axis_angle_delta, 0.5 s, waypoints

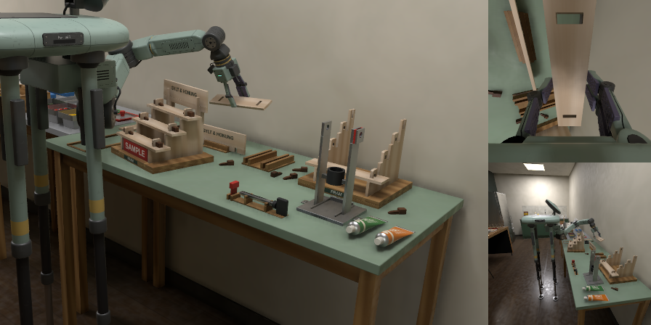R 737 -172 196, 43 -17 -89, 90 3 43, 57. Base. Camera -845 -1416 594, 76 57 -31, 62 -78 6

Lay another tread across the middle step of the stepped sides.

position: 0.0 0.0 0.0; rotation: 0.96 -0.27 0.11 0.1; gripper: 4.8
base: -1.6 -6.1 0.1
